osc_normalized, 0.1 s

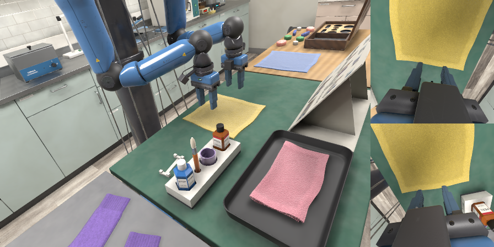R 325 10 96, 0 0 -100, 100 -5 0, 46. L 333 194 95, 0 0 -100, -100 5 0, 46. Base. Camera 781 -554 507, -60 57 -56, 75 64 -15

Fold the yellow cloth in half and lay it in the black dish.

[0.002, 0.006, -0.064, 0.000, 0.000, 0.013, 0.02, -0.005, 0.008, -0.064, 0.000, 0.000, 0.000, 0.01, 0.000, 0.000, 0.000]
